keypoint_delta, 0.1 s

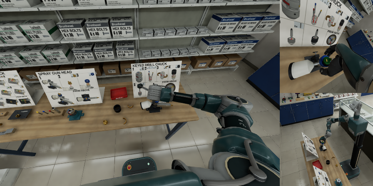R 117 565 380, -1 100 0, 56 1 83, 54, tips 15 12 124, 24 81 125, 6 81 125, -10 40 66, -22 39 59. Base. Head -8 52. Camera 710, 0 79 61, 100 0 0

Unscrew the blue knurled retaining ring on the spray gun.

R499500500504499504498499497t500500500i500500500m500501500r500500499l500500500 B500500500
